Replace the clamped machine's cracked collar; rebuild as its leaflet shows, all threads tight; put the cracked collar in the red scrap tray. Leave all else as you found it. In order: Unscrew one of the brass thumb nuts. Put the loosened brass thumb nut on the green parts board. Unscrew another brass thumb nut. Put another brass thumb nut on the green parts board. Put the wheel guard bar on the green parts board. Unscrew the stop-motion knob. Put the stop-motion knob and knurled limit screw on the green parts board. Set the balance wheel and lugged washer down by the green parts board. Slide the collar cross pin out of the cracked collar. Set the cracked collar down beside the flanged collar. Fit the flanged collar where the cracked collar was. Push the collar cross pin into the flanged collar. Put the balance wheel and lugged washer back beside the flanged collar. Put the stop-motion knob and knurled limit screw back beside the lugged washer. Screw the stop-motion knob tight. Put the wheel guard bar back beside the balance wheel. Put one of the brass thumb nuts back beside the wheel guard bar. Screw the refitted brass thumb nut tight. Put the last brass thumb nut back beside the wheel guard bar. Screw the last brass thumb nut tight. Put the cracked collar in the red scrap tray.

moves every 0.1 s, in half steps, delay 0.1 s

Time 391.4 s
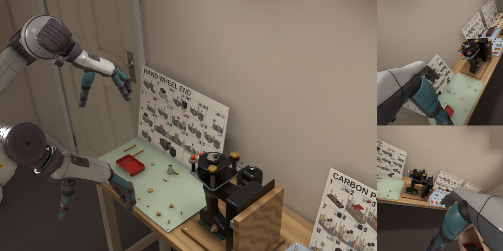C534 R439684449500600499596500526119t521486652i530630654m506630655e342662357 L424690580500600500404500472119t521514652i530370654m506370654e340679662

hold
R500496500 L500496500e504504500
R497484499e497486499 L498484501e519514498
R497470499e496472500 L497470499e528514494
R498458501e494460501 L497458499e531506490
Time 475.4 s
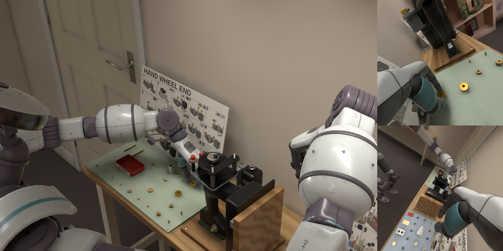C534 R566694475510599486443517580004t522540653i524576655m508554593e530671372 L491789591502600498421503561008t522462653i523423654m509444578e360735597

hold
hold
Lt502490498i501509498
Lt501497499i501503499
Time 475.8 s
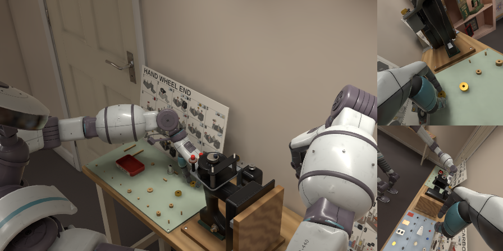C534 R566694475510599486443517580004t522540653i524576655m508554593e530671372 L491789591503600498421503561008t521462653i523423654m509444578e360735597

Lt500501500i500500499
Li500500499
Lt500501500i500499500
Lt500501500
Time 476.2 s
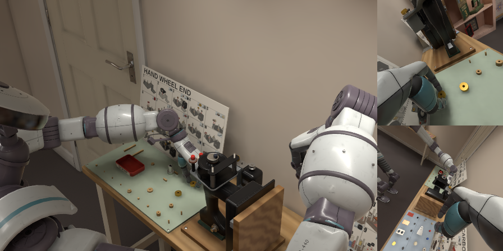C534 R566694475510599486443517580004t522540653i524576655m508554593e530671372 L491789591503600498421503561010t521463653i523421654m509444578e360735597

Lt500503500i499498500
Lt500507500i499494500m500501504
Lt500508500m500502509
Lt500508500m500502509
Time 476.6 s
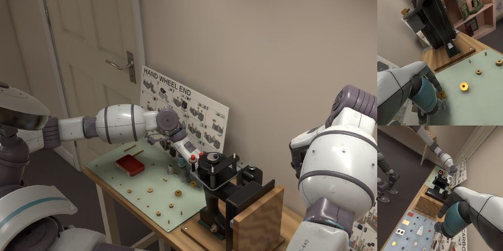C534 R566694475510599486443517580004t522540653i524576655m508554593e530671372 L491789591503600498421503561015t521466653i523418654m509444579e360735597

Lm500502506
Lm500501504
Lt501502501m500500503
Lt501501501m500500503
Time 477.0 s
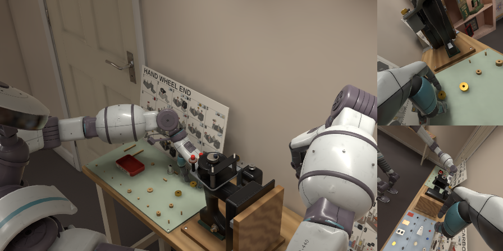C534 R566694475510599486443517580004t522540653i524576655m508554593e530671372 L491789591503600498421503561022t521473653i522414655m509447588e360735597

Lt501500501m500499502
L500498500m500499502
L499482498t500499500
L499462498499498498500t500501500i500497500
L498436496499492498500t500504500i499493500
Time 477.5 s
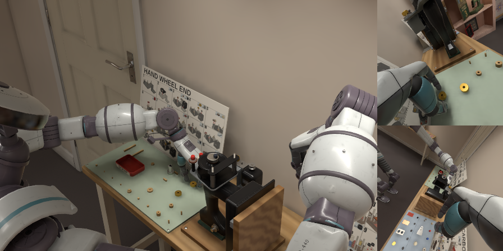C534 R566694475510599486443517580004t522540653i524576655m508554593e530671372 L491787590503600498421503561023t522473654i523414655m509446592e360734598

L496418495498486501500t500507500i499491500
L494402492498480501500t500510500i499489500
L493394490500476500500t500511500i500489500e480454523
L492390488500474500500t500511500i500489500e482450522
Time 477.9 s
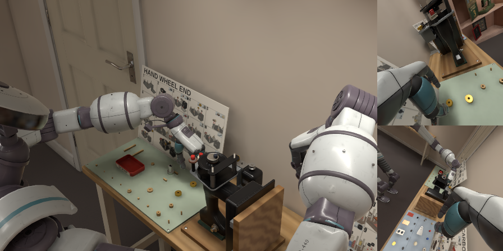C534 R566694475510599486443517580004t522540653i524576655m508554593e530671372 L490769589503600498415504552037t522482654i521402655m509446593e357729600

L492390488501474502500t500511500i500489500e482452519
L491390486498474501500t500511500i500490500e490456516
L491392486498474501500t500511500i500490500e494456516
L492392488498474501500t500511500i500490500e498454514
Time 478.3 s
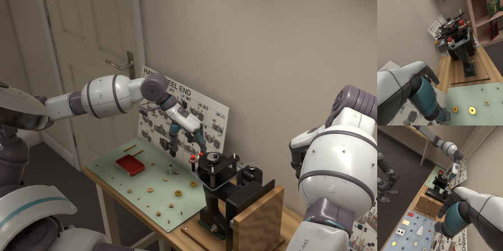C534 R566694475510599486443517580004t522540653i524576655m508554593e530671372 L488747587503600499406503535058t521496654i522388655m509446593e354719604

L492392488501474502500t500511500i500490500
L492390488501474502500t500511499i500490499
L494392483500472500500t500509498i500492498
L499394474498470501500
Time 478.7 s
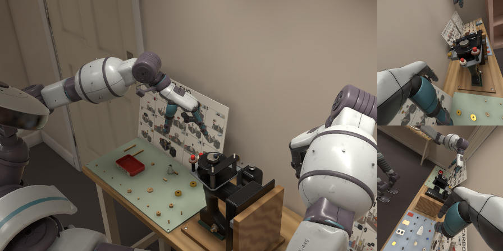C534 R566694475510599486443517580004t522540653i524576655m508554593e530671372 L487724584503600499401503516079t521510653i521374654m509446593e354709607

L505402463501468502500
L512420450501466502500e546450505
L520440440501462502500
L528464432501462502500
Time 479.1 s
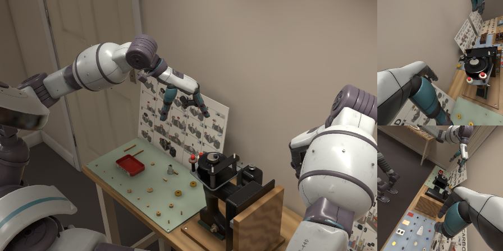C534 R566694475510598486443517580004t522540653i524576655m508554593e530671372 L488706576503600500400503492084t521514652i521373654m509446593e361700609

L532478423500462500500
L536492417501462502500
L538500412501464502500
L539502413501466502500
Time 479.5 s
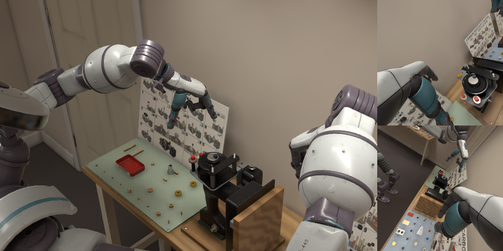C534 R566694475510598486443517580004t522540653i524576655m508554593e530671372 L495701560502600500406502465084t521514652i521373654m509446593e376695607

L539504418501466502500e598482465
L534504427501470502500e590478465
L529502435500474500500e575464467
L525504444500478500500e555450476
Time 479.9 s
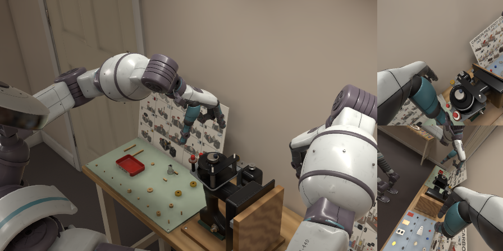C534 R566694475510599486443517580004t522540653i524576655m508554593e530671372 L502702544501600500417501445084t521514652i521373654m509446593e396691600

L520500453502480499500e545438479
L515502462501486502500e537448480
L511500473501490502500e526462485
L507500486500494500500
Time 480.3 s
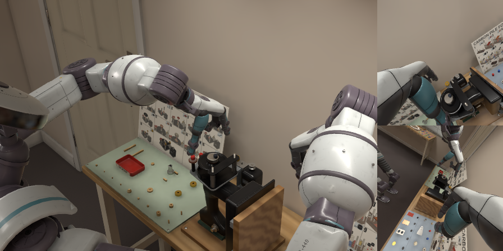C534 R566694475510598486443517580004t522540653i524576655m508554593e530671372 L506703535501600501425501434084t521514652i521373654m509446593e406681595

hold
hold
L500500500
hold
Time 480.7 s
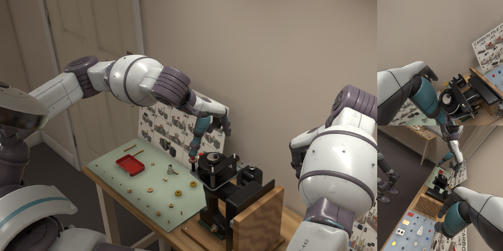C534 R566694475510598486443517580004t522540653i524576655m508554593e530671372 L507703534501600501426502433084t521514652i521373654m509446593e408679594

hold
hold
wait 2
Li502497499m499500505
Li506497500m498497525
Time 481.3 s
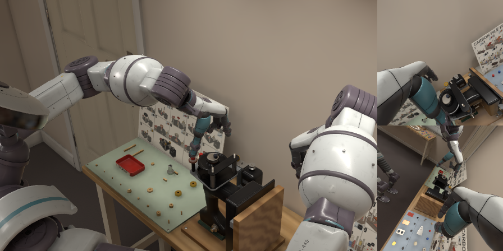C534 R566694475510599486443517580004t522540653i524576655m508554593e530671372 L507703534501600501426502433084t521514652i521373654m509446593e408679594

Li508497500m498471550
Li508497500m501433553
Li507499500m502437533
Lm502455509
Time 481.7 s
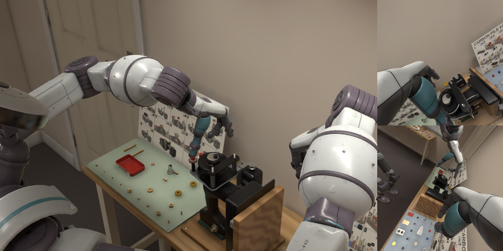C534 R566694475510599486443517580004t522540653i524576655m508554593e530671372 L507703534501600501426502433100t521514652i530371654m507417645e408679594

Li502500500m501481500
hold
L502502499
L512512492e508484494
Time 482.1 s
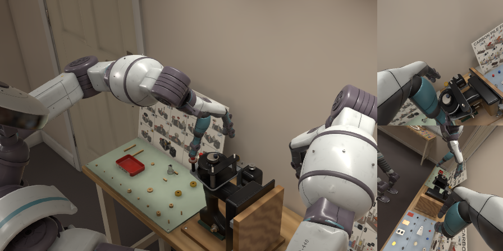C534 R566694475510599486443517580004t522540653i524576655m508554593e530671372 L507703534501600501426502433119t521514652i534371654m509371655e408679594

L523522483m500499500e512472492
L531530477e522478485
L535538475
L528542480
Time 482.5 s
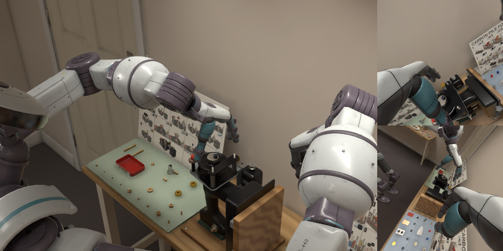C534 R566694475510598486443517580004t522540653i524576655m508554593e530671372 L511706531501600501426501433119t521514652i534370654m509370655e411675593

L517542485
L508538494
L503532496
L500524500
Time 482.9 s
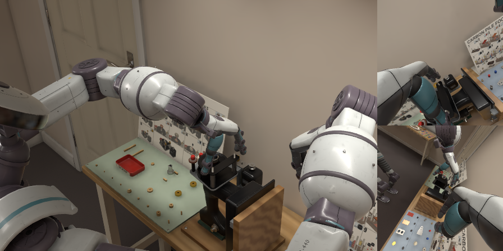C534 R566694475510599486443517580004t522540653i524576655m508554593e530671372 L515715528501600501426501433119t521514652i534370654m509370655e415680590

L500518500
hold
hold
hold
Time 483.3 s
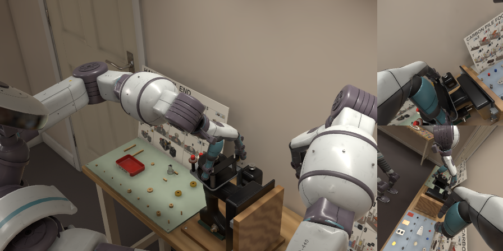C534 R566694475510599486443517580004t522540653i524576655m508554593e530671372 L515719527501600501426502433119t521514652i534370654m509370655e414682590

Lt500497501i500506501m500503500
L500500500t500495502i500508501m500505500
hold
Lt500501500i500499500m500504500
Lm500504500
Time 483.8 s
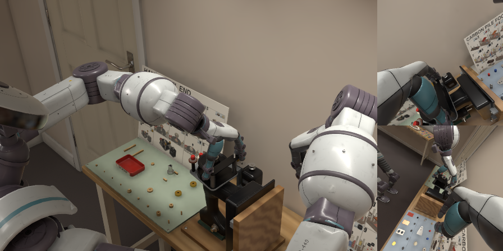C534 R566694475510599486443517580004t522540653i524576655m508554593e530671372 L515719527501600501426502433117t521512652i534376654m509373655e414682590

Lt500495502i499503501m500499500
Lt500490503i499505501m500501500
Lt500486503i499506501m500502500
Lt500488503m500504501
